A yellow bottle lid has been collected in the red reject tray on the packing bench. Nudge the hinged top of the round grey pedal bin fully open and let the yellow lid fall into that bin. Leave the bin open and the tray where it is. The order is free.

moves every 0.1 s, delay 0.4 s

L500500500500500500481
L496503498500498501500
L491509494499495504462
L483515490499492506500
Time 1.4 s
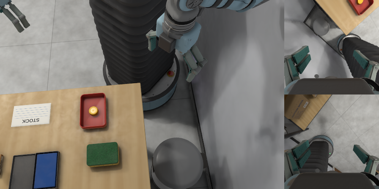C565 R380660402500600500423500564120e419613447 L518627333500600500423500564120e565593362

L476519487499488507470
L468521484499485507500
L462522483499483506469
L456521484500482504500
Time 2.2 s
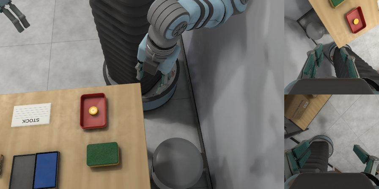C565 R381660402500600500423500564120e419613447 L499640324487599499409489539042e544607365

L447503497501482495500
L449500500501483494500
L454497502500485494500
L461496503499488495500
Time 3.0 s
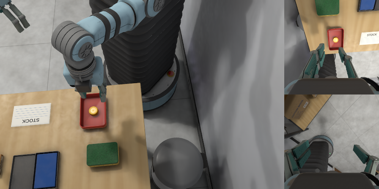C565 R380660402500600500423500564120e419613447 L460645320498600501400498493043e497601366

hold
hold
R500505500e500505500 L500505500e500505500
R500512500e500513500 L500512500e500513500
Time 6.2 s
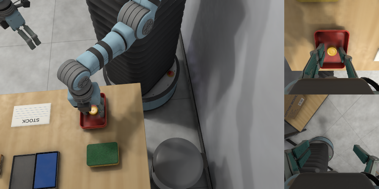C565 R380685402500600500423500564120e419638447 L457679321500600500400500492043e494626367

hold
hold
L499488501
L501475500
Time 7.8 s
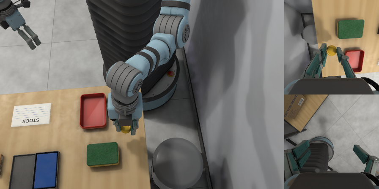C565 R380686402500600500423500564120e419638447 L491663298493599485400493497030e523626356

L546533486490502501500
L545536488490501501500
L544537492489501501500
L542538495489501501500
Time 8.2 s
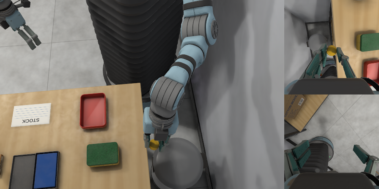C565 R381686402500600500423500564120e419638447 L511672288490596474400490501030e541626357

L541539499489500501500
L540538502489499500500
L539537506489499499500
L538537509488499499500
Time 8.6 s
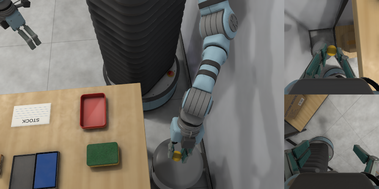C565 R381686402500600500423500564120e419638447 L529687284488592462401489505030e554627363

L536535513488498498500
L535534516488497498500
L535533521487496497500
L533531524487495496500
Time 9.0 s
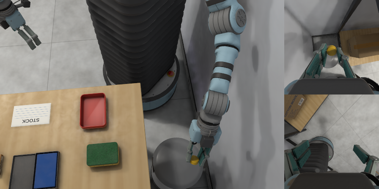C565 R381686402500600500423500564120e419638447 L545703286487585448401489506030e561630370

L531529528487494495500
L530526531487493494500
L526522532488492493500
L524518532490491492500e487514518
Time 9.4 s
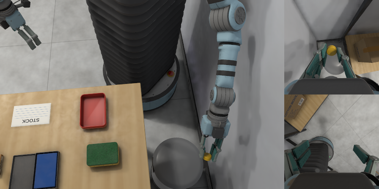C565 R381686402500600500423500564120e419638447 L559715293493574434400493504030e562635378

L521515533490490491500e487514518
L521514536490488491500
L518509536491489491500
L514506532493490492500
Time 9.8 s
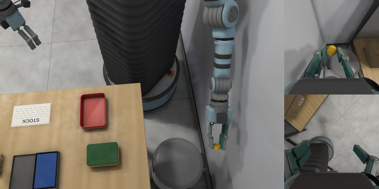C565 R380685402500600500423500564120e419637447 L570723305506562422400502494030e559640387

L508503522496493494500
L502502511498496497500
hold
L499502501
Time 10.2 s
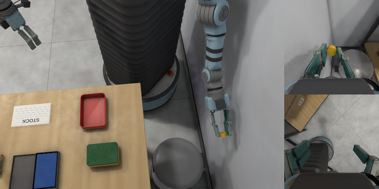C565 R381686402500600500423500564120e419638447 L578726318524550417403512479030e555645394

hold
hold
hold
hold
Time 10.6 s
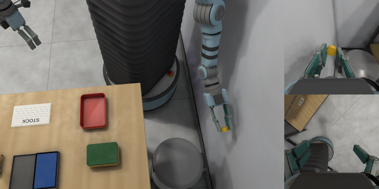C565 R381686402500600500423500564120e419638447 L579727321528548417404514476030e553646395

R500503500e500503500 L500503500e501503501
R500507500e500507500 L500507500e501507501
R500511500e500512500 L500511500e501512501
R500514500e500515500 L500514500e501515501
R500518500e500519500 L500518500e501519500
R500521500e500521500 L500522500e497522497
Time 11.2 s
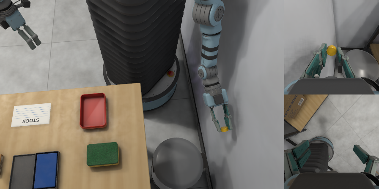C565 R381686402500600500423500564120e419639447 L579728321528548417404514475030e553647395

R500524500e500522500 L500525500e489523489
R500526500e500522501 L500527500e483522483
R500525500e500523501 L500526500e487522486
R500524500e500523501 L500525499e494522493
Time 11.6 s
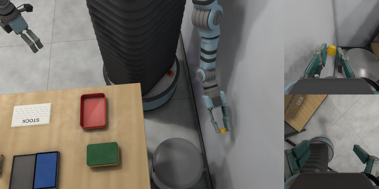C565 R381693402500600500423500564120e419646447 L579734321528548417404514476030e553654394

R500524501e500523501 L500525499e498523497
R500523501e500523500 L501524500e501523500
R500524500e500523500 L501525500e500523499
R500523500e500523500 L501524500e500523499
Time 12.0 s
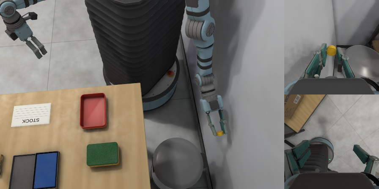C565 R381702402500600500423500564120e419653447 L579744322528548417404514476030e548661390

R500523500e500523500 L500524500e500523500
R500523500e500523500 L500524500e500523500
R500524500e500523500 L500524500e500523500
R500524500e500523500 L500525500e500523499
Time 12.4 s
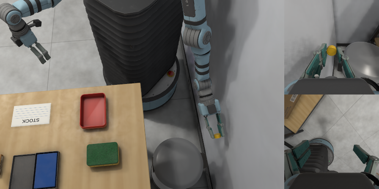C565 R381714402500600500423500564120e419666447 L579755321528549417404514476030e548674389

R500524500e500524500 L500525500e500523499
R500522500e500523500 L500523499e503523502
R500523500e500523500 L500524499e502523502
R500524500e500524500 L500525500e500523500
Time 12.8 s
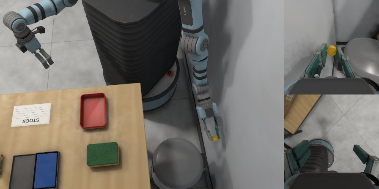C565 R381724402500600500423500564120e419676447 L579765321528548417404514476030e547684389

R500524500e500523500 L500525501e499523499
R500525500e500524501 L500525500e500524500
R500525500e500524500 L500525500e501524501
R500525500e500524501 L501525500e500523499
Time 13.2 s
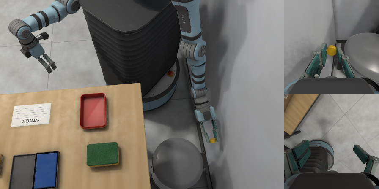C565 R381733402500600500423500564120e419686447 L579775321528548417404514476030e548694389

R500524501e500524500 L501524500e500523500
R500524501e500524501 L500525499e500524500
R500524500e500524500 L500525500e500524500
R500523500e500523500 L500524500e501523501
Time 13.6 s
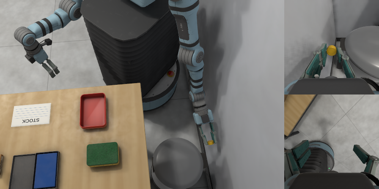C565 R380744402500600500423500564120e419696447 L579785321528548417404514476030e548704389

R500524500e500524500 L500525500e501524501
R500524500e500524500 L500524500e502524502
R500523500e500523500 L500523500e502523502
R500523500e500523500 L500523500e503523503
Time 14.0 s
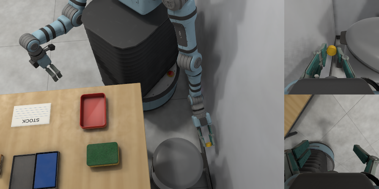C565 R380754402500600500423500564120e419706447 L579795321528548417404514476030e548714389

R500521500e500522500 L500521500e507522507
R500517500e500521500 L500517500e515521514
R500513500e500518500 L500513500e516517515
R500510500e500513500 L500510500e509512508
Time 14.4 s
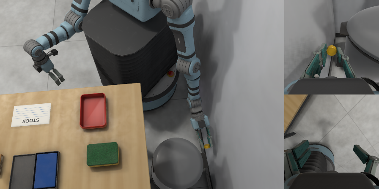C565 R380763402500600500423500564120e419716447 L579805321528548417404514475030e548724390

R500507500e500507500 L500506501e502507502
Le500502500
hold
hold
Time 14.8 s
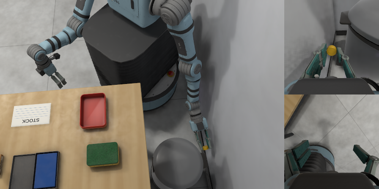C565 R381770402500600500423500564120e419723447 L579812321529548417404514475030e553731395

L500499498
L499494491498501500500
L498488484496503501500
L498485481495503501500
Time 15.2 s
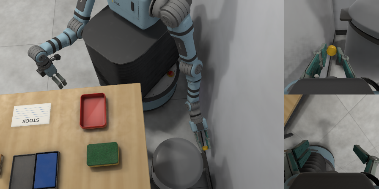C565 R380771402500600500423500564120e419724447 L579813321528548417404514476030e553732395

L499485481495502501500
L499484482494502500500
L499484485494502500500
L499484489493501500500
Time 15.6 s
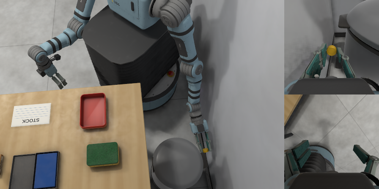C565 R381771402500600500423500564120e419724447 L578809316526545414403512478030e554731393

L500482492491501501500
L500477496488501501500
L500471499485501501500
L498465500482501501500
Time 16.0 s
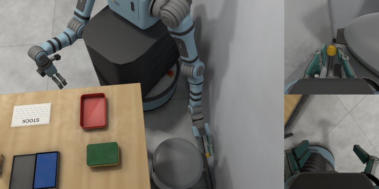C565 R381771402500600500423500564120e419724447 L578803310524538410403510479030e555730391

L495459500480502502500
L491455500479502503500
L488453499479503503500
L483452498478504502500
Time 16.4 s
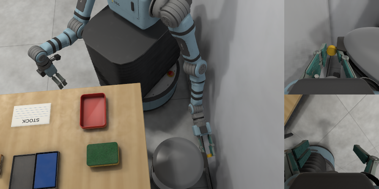C565 R381771402500600500423500564120e419724447 L578792308522521405402504478030e559729395

L479452498479504502500
L474453498480504502500
L470454497482505502500
L466457497484506501500
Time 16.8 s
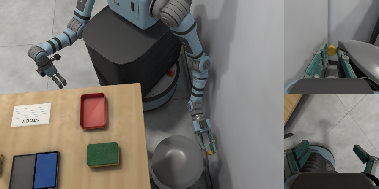C565 R381771402500600500423500564120e419724447 L573774308518495402402495482030e563728399

L464460496486507501500
L460463496489508501500
L458467495492509500500
L456471495494510499500
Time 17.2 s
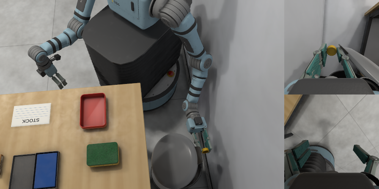C565 R381771402500600500423500564120e419724447 L562756306513473405401489489030e565727400

L453474495496511499500
L451478495499512499500
L450482495501512498500
L451487495502511498500
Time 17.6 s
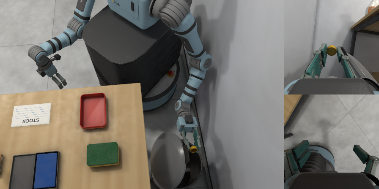C565 R381771402500600500423500564120e419724447 L545743304504462408401487501030e564728400

L455491496502510498500
L461495496503509498500
L468498497503507499500
L476499498503505499500
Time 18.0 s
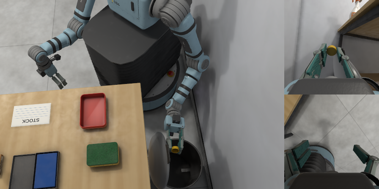C565 R381771402500600500423500564120e419724447 L525735302490462408402488515030e560730400

L486500499502504499500
L501499499502503500500
L516500498503501501500
L528511499506499501500
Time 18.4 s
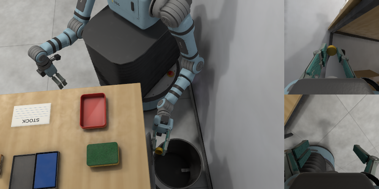C565 R380771402500600500423500564120e419724447 L512734301482465408403488523030e555732400

L533525501508498501500
L531537503511496501500
L528545504513495500500
L524550506514495499500
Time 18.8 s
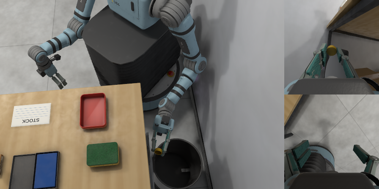C565 R380771402500600500423500564120e419724447 L517735300480470407404487525030e561729399

L522551507515496499500
L520548507514496499500
L517542507513496499500
L513535507511497499500
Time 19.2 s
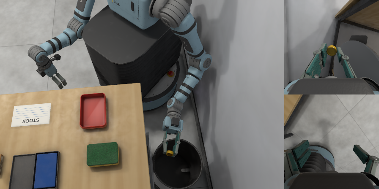C565 R380771402500600500423500564120e419724447 L528752302484485402403483518030e564728402

L509524505508498499500
L505513502
L502504500502499500500
L500500500
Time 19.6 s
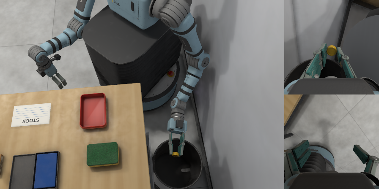C565 R381771402500600500423500564120e419724447 L535769305489502401402482511030e562729403

hold
L500500500500500500524
L500500500
hold
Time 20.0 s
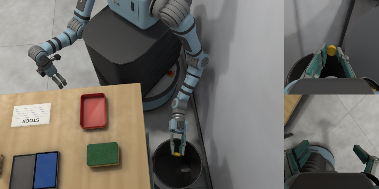C565 R381771402500600500423500564120e419724447 L537773305490507401402482509030e562729404

hold
L500500502499500500530
L504499509498498499500
L508498518496495498540
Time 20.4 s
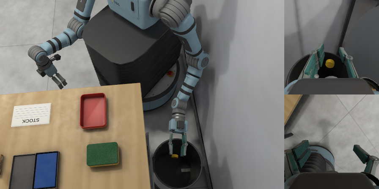C565 R381771402500600500423500564120e419724447 L537773306490507401402482508054e562729404

L513496528493492498536
L515494534491491497522
L516493537491490497500
L515493535492490497500
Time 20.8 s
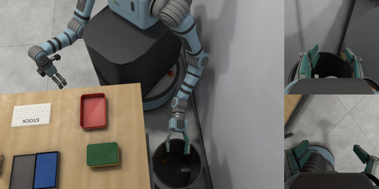C565 R380771402500600500423500564120e419724447 L538773309493504400402483506097e562730406

L512494528493492497500
L509495521494494498500
L506497512
hold
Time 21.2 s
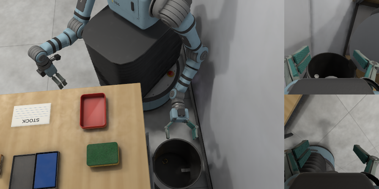C565 R380771402500600500423500564120e419724447 L544770323506494400401487494119e562730417

hold
hold
hold
hold
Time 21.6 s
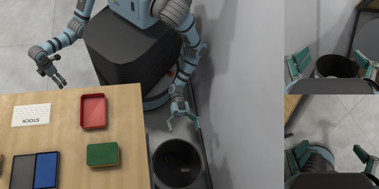C565 R380771402500600500423500564120e419724447 L547769329511489401401489490119e561730420

hold
hold
hold
hold
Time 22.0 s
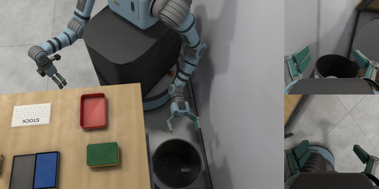C565 R381771402500600500423500564120e419724447 L547769329511489401401489490119e561730420

hold
hold
hold
hold
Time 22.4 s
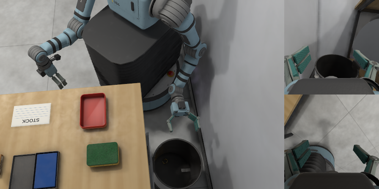C565 R381771402500600500423500564120e419724447 L547769329511489401401489490119e561730420

done
